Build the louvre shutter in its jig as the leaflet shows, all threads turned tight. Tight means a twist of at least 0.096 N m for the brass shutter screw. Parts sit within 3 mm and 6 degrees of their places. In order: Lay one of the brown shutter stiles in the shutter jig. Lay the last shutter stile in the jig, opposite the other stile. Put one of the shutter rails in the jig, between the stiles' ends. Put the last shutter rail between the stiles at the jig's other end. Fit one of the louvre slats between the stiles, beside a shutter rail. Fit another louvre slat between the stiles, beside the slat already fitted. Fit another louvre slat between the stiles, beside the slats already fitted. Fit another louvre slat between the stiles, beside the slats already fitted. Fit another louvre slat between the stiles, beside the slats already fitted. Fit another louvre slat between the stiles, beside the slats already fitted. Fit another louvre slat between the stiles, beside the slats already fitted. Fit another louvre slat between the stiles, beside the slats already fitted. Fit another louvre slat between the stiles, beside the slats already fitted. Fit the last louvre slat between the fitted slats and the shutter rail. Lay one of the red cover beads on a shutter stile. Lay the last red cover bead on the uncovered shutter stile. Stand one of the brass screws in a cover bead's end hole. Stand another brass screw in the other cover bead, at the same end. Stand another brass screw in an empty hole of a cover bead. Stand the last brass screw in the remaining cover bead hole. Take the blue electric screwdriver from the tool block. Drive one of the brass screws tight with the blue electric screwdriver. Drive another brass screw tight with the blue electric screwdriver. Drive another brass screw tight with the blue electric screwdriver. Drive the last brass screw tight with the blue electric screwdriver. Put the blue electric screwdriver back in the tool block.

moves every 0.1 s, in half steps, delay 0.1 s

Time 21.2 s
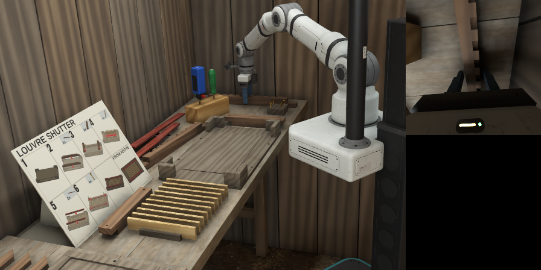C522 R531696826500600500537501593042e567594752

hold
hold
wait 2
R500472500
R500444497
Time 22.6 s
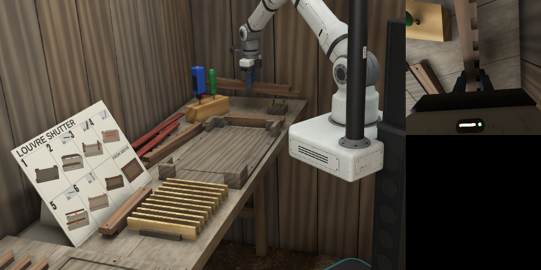C522 R535673802500600500556500583030e571561735

R507464391499532501500
R504466391499532501500
R500470390499534499500
R496472391499536499500
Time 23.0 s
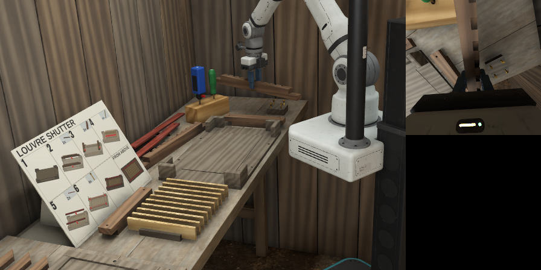C522 R537667780499600500573500568030e574547720

R489474389500536500500
R484476391499536501500
R477482392497538500500
R470488396497538500500
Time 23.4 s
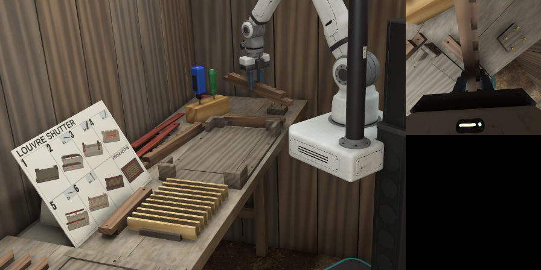C522 R535662757500600501589500546030e577537705

R459494399500536500500
R450500401500534500500
R441506404497532500500
R434512408497530500500
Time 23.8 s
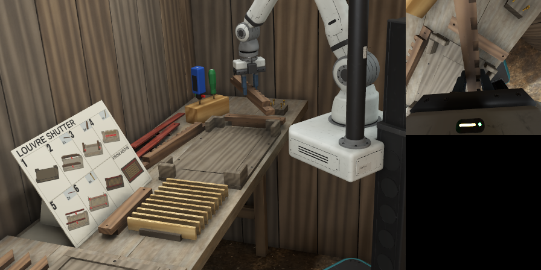C522 R528660736500600501598500521030e575533694

R430516412499528501500
R427520415500526500500
R426522416500524500500
R423524419499524501500
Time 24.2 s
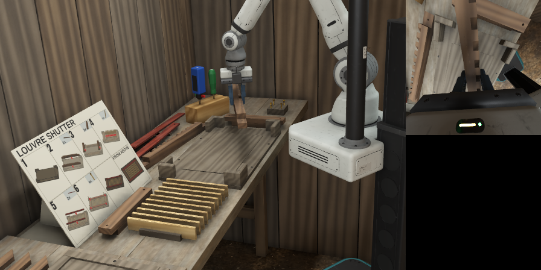C522 R515664718500600500600500500030e568535688

R421524420499524501500
R420526422499522501500
R417528424500520500500
R417530424500520500500
